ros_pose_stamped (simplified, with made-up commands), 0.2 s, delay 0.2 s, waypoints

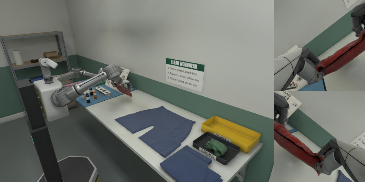R 734 -84 163, 19 0 -98, 98 4 19, 9, tips 17 40 133, 25 65 135, 6 66 136, -11 60 131. L 732 120 164, 18 0 -98, -98 0 -18, 10, tips 17 -41 132, 25 -67 135, 7 -68 135, -11 -63 131. Base. Camera -194 -1514 851, 55 75 -38, 79 -61 -6
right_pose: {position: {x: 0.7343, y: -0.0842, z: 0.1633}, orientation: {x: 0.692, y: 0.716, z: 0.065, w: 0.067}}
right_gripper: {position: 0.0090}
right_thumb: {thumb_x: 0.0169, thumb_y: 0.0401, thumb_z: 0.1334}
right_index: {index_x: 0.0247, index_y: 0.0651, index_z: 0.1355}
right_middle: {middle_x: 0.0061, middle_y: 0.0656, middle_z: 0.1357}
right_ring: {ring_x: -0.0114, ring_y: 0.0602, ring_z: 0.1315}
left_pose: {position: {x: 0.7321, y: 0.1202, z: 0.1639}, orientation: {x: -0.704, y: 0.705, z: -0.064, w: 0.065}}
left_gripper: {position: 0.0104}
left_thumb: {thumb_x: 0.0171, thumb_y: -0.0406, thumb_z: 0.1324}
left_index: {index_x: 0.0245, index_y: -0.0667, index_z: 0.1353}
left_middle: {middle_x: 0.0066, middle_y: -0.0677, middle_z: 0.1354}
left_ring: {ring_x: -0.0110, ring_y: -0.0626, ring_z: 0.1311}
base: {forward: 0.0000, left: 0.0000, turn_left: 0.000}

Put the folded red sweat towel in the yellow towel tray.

right_pose: {position: {x: 0.7347, y: -0.0858, z: 0.1625}, orientation: {x: 0.691, y: 0.717, z: 0.067, w: 0.065}}
right_gripper: {position: 0.0003}
right_thumb: {thumb_x: 0.0179, thumb_y: 0.0538, thumb_z: 0.1287}
right_index: {index_x: 0.0232, index_y: 0.0544, index_z: 0.1317}
right_middle: {middle_x: 0.0059, middle_y: 0.0596, middle_z: 0.1334}
right_ring: {ring_x: -0.0114, ring_y: 0.0586, ring_z: 0.1309}
left_pose: {position: {x: 0.7322, y: 0.1198, z: 0.1628}, orientation: {x: -0.704, y: 0.704, z: -0.067, w: 0.067}}
left_gripper: {position: 0.0000}
left_thumb: {thumb_x: 0.0179, thumb_y: -0.0508, thumb_z: 0.1285}
left_index: {index_x: 0.0233, index_y: -0.0568, index_z: 0.1321}
left_middle: {middle_x: 0.0064, middle_y: -0.0631, middle_z: 0.1337}
left_ring: {ring_x: -0.0110, ring_y: -0.0628, ring_z: 0.1318}
base: {forward: 0.0029, left: -0.0292, turn_left: 0.000}
